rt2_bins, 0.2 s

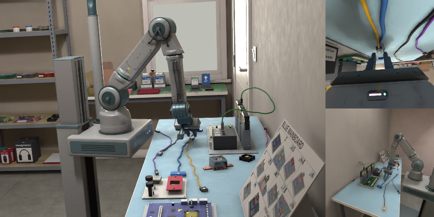R 386 131 31, 5 73 -68, -100 6 0, 22. Base. Camera 754 -1696 571, -26 94 -22, 97 25 -5

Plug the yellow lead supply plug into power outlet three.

0 128 128 120 128 128 128 204 128 128 128
